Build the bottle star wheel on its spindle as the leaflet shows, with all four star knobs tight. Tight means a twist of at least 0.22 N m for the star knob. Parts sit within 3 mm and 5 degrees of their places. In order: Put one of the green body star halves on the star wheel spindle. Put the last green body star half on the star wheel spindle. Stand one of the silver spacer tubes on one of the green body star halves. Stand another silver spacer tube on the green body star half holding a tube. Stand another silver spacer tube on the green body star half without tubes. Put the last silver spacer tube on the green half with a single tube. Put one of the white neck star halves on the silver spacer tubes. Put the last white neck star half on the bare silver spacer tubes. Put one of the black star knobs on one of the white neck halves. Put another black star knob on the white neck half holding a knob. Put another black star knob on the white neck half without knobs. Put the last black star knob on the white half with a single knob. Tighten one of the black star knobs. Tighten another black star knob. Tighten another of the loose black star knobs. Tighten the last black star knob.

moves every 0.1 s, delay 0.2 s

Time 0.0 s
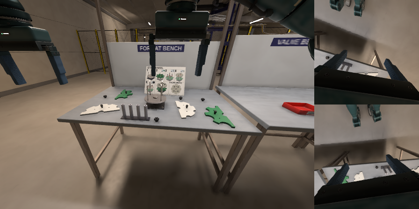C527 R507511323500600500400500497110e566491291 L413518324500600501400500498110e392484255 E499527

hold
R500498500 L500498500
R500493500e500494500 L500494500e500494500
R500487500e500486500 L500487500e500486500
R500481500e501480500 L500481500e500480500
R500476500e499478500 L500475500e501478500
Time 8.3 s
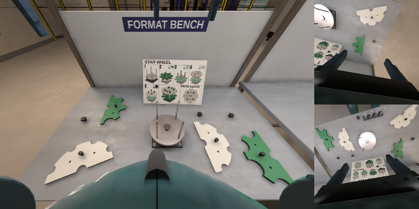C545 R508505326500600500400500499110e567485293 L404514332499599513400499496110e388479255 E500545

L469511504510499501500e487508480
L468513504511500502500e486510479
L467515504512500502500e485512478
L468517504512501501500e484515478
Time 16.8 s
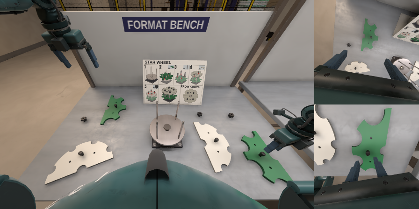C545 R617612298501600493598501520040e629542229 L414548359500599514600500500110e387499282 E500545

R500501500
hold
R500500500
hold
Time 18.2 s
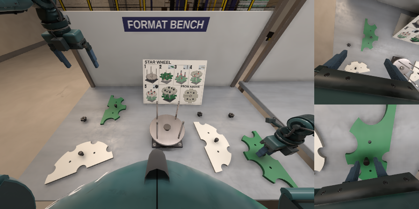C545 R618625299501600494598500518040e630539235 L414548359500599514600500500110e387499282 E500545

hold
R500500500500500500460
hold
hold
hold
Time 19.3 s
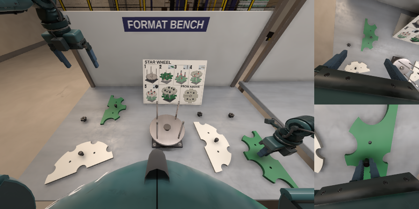C545 R618626299501600494598500518017e630539236 L414548359500599514600500500110e387499282 E500545

R490461502500494500500
R480454502500489500500
R470448504500484500500
R463446505500480501500
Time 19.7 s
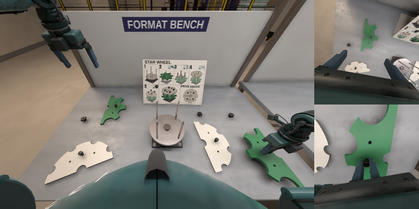C545 R616617299501600494598500521017e630540232 L414548359500599514600500500110e387499282 E500545

R459445505500477501500
R457446505499476500500
R455447506499476500500
R454450506500476500500
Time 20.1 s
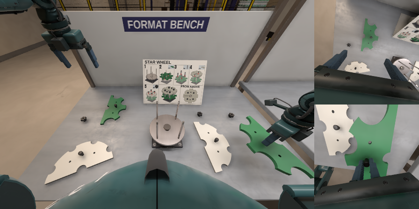C545 R602595301503600495589500546017e630539234 L414548359500599514600500500110e387499282 E500545

R449454506500476500500
R445459506500475500500e489473550
R440470507500475500500e484468553
R436481508500476500500
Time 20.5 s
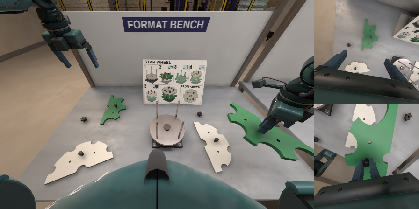C545 R583575302505600496568499574017e629532249 L414548359500599514600500500110e387499282 E500545

R432491507499477500500
R430497508500477501500
R431499508500477501500e455477556
R430499507500477501500e448479553
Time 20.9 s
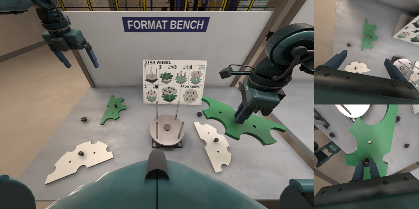C545 R557566305508600498538499592017e619520272 L414548359500599514600500500110e387499282 E500545

R430499507500477500500e442483549
R432501508500477500500e440489543
R439503507500480501500e445494534
R449507505500484501500e453499525
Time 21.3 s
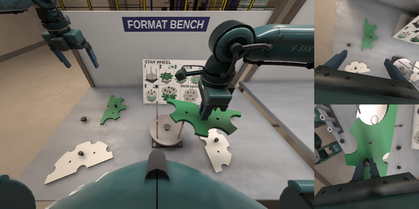C545 R529565307508600500506500600017e598511294 L414548359500599514600500501110e387499282 E500545

R468514503501490501500e469505516
R486519502501495501500e486507508
R496515502e495507504
R499506501e498505502
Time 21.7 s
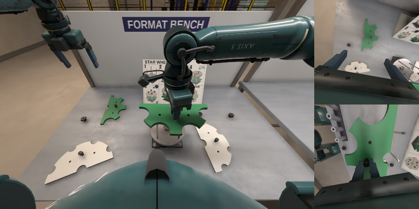C545 R508569309508600501483500598017e580511305 L414548359500599514600500500110e387499282 E500545

R499501500e499500500
hold
hold
hold
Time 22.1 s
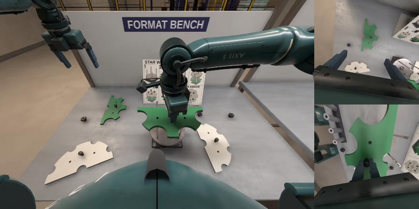C545 R507573309507600502481500598017e579513306 L414548359500599514600500500110e387499282 E500545

R500500500
R499502500
R499504501
R499505501
R500505500501500500500
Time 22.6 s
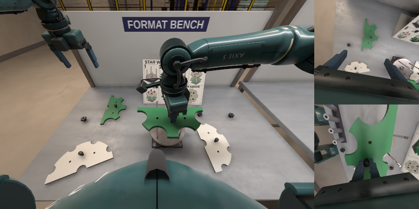C545 R507573309507600502481499598017e578513306 L414548359500599514600500500110e387499282 E500545

R500505500
R500505500
R500505500
R500505500
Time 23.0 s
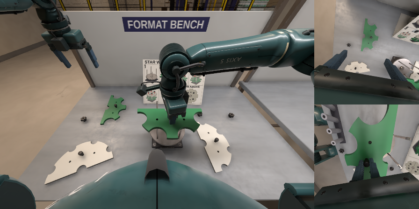C545 R507576310507600503481499598017e578514306 L414548359500599514600500500110e387499282 E500545

R500504500
R500504500
R500505500
R500505500
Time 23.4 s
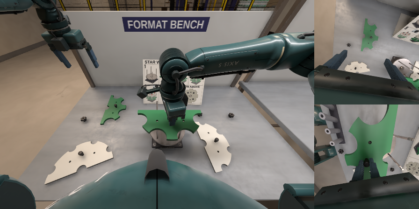C545 R507578310507600502481499598017e578515307 L414548359500599514600500500110e387499282 E500545

R500504499
R500503499
R499503500
hold
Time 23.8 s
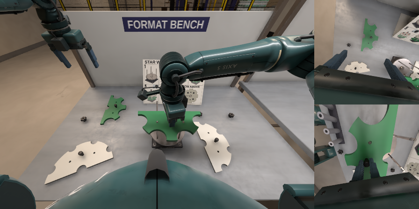C545 R507580310507600503482498598017e578516307 L414548359500599514600500500110e387499282 E500545

hold
hold
R500509500
R500519500500500499500
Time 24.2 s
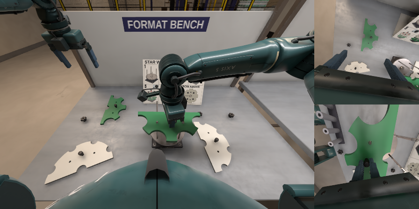C545 R507581310507600502481499598017e578516307 L414548359500599514600500500110e387499282 E500545

R500529500
R500532500500500498500
R500534499
R500533499
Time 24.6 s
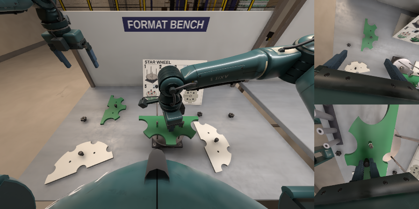C545 R507590310508600502481500598017e577520309 L414548359500599514600500500110e387499282 E500545

R500528498500500499500
R500522497
R500516496
R500512496
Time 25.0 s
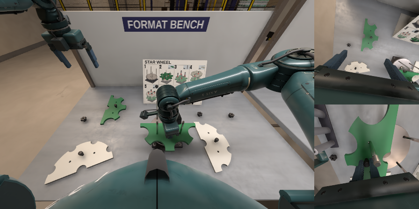C545 R507603309510599502481499598017e574527311 L414548359500599514600500500110e387499282 E500545

R500510496
R500509497e496502501
R500508498
R500506499
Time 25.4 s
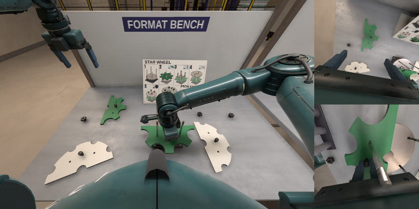C545 R507608309510599503482498598017e573531311 L414548359500599514600500500110e387499282 E500545

R500504499
R500502500
hold
hold
